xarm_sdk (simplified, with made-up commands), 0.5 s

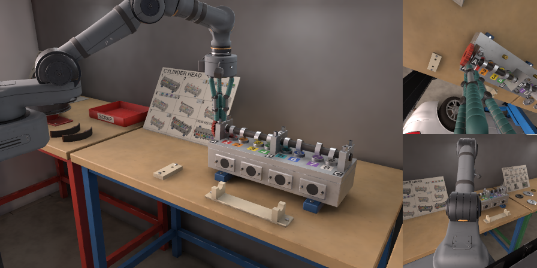R 611 -308 1014, 0 0 -100, 95 -31 0, 12. Base. Camera -324 -922 1359, 76 56 -34, 59 -80 0
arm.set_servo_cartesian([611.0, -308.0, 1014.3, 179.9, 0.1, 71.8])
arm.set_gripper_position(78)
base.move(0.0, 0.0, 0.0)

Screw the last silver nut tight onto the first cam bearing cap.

arm.set_servo_cartesian([611.0, -308.0, 1013.4, 179.8, 0.0, 5.2])
arm.set_gripper_position(40)
